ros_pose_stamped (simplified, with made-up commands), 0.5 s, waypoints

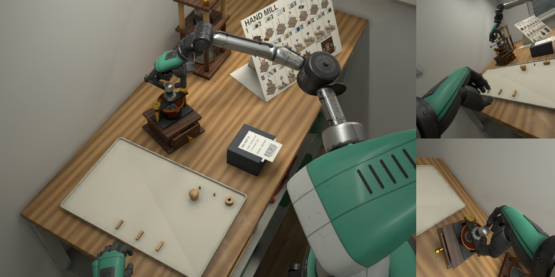R 618 -433 1051, 0 -2 -100, 100 8 0, 19, tips 17 23 107, 17 71 108, 7 43 74, -9 41 66, -22 39 59. L 564 85 968, 1 -55 -83, -41 76 -51, 16, tips 15 -32 124, 21 -62 125, 4 -62 125, -13 -63 122, -28 -65 109. Base. Camera 256 473 2004, 16 -61 -78, -97 -25 -1
right_pose: {position: {x: 0.6183, y: -0.4328, z: 1.0508}, orientation: {x: 0.679, y: 0.734, z: -0.006, w: 0.005}}
right_gripper: {position: 0.0190}
right_thumb: {thumb_x: 0.0169, thumb_y: 0.0231, thumb_z: 0.1068}
right_index: {index_x: 0.0168, index_y: 0.0708, index_z: 0.1077}
right_middle: {middle_x: 0.0066, middle_y: 0.0434, middle_z: 0.0744}
right_ring: {ring_x: -0.0095, ring_y: 0.0406, ring_z: 0.0658}
right_little: {little_x: -0.0216, little_y: 0.0393, little_z: 0.0591}
left_pose: {position: {x: 0.5641, y: 0.0849, z: 0.9682}, orientation: {x: 0.200, y: -0.936, z: 0.283, w: 0.056}}
left_gripper: {position: 0.0156}
left_thumb: {thumb_x: 0.0153, thumb_y: -0.0316, thumb_z: 0.1243}
left_index: {index_x: 0.0210, index_y: -0.0623, index_z: 0.1250}
left_middle: {middle_x: 0.0038, middle_y: -0.0621, middle_z: 0.1253}
left_ring: {ring_x: -0.0126, ring_y: -0.0626, ring_z: 0.1216}
left_little: {little_x: -0.0278, little_y: -0.0650, little_z: 0.1092}
base: {forward: 0.0000, left: 0.0000, turn_left: 0.000}

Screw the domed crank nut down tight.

right_pose: {position: {x: 0.6201, y: -0.4306, z: 1.0493}, orientation: {x: 0.291, y: 0.957, z: -0.004, w: 0.002}}
right_gripper: {position: 0.0162}
right_thumb: {thumb_x: 0.0169, thumb_y: 0.0261, thumb_z: 0.1068}
right_index: {index_x: 0.0168, index_y: 0.0677, index_z: 0.1077}
right_middle: {middle_x: 0.0066, middle_y: 0.0434, middle_z: 0.0745}
right_ring: {ring_x: -0.0095, ring_y: 0.0407, ring_z: 0.0660}
right_little: {little_x: -0.0214, little_y: 0.0393, little_z: 0.0591}
left_pose: {position: {x: 0.5643, y: 0.0851, z: 0.9676}, orientation: {x: 0.200, y: -0.936, z: 0.283, w: 0.057}}
left_gripper: {position: 0.0157}
left_thumb: {thumb_x: 0.0154, thumb_y: -0.0314, thumb_z: 0.1243}
left_index: {index_x: 0.0210, index_y: -0.0624, index_z: 0.1248}
left_middle: {middle_x: 0.0039, middle_y: -0.0626, middle_z: 0.1250}
left_ring: {ring_x: -0.0126, ring_y: -0.0631, ring_z: 0.1217}
left_little: {little_x: -0.0278, little_y: -0.0642, little_z: 0.1092}
